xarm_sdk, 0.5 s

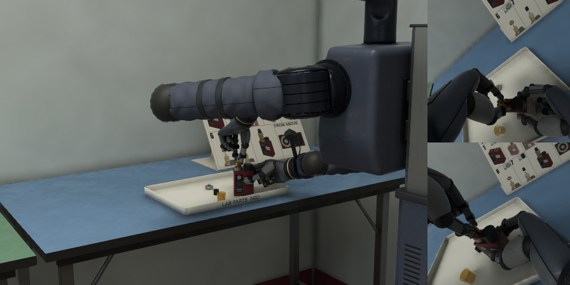R 510 -2 51, 54 73 -42, 80 -59 0, 23, tips 15 27 124, 24 65 126, 6 66 125, -10 43 56, -22 42 51. L 523 18 113, 0 -1 -100, -99 11 0, 4, tips 15 -33 124, 17 -58 126, 7 -45 63, -10 -42 56, -22 -42 51. Base. Camera -810 1141 532, 77 -60 -21, -62 -79 -2
right.set_servo_cartesian([510.0, -2.3, 51.2, -179.8, -64.9, 53.3])
right.set_gripper_position(204)
right.move_thumb(15.1, 27.4, 124.3)
right.move_index(24.0, 64.9, 125.8)
right.move_middle(5.9, 65.9, 125.1)
right.move_ring(-9.8, 43.0, 56.0)
right.move_little(-21.8, 42.0, 50.6)
left.set_servo_cartesian([523.3, 17.6, 113.5, -179.8, -0.5, -96.2])
left.set_gripper_position(34)
left.move_thumb(15.1, -33.0, 123.9)
left.move_index(16.7, -58.4, 125.7)
left.move_middle(6.6, -45.3, 63.0)
left.move_ring(-9.8, -42.0, 56.2)
left.move_little(-21.8, -41.6, 51.2)
base.move(0.0, 0.0, 0.0)

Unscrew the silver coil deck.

right.set_servo_cartesian([510.2, -3.1, 50.6, -179.8, -64.9, 53.2])
right.set_gripper_position(71)
right.move_thumb(18.7, 58.3, 112.3)
right.move_index(21.1, 45.9, 119.0)
right.move_middle(5.4, 53.8, 120.6)
right.move_ring(-10.1, 42.4, 55.8)
right.move_little(-21.1, 41.2, 51.3)
left.set_servo_cartesian([523.6, 17.7, 113.2, -179.9, 0.0, -44.6])
left.set_gripper_position(0)
left.move_thumb(17.4, -47.5, 119.2)
left.move_index(18.6, -43.3, 120.2)
left.move_middle(6.6, -44.8, 63.2)
left.move_ring(-9.9, -41.7, 56.5)
left.move_little(-21.3, -40.8, 51.4)
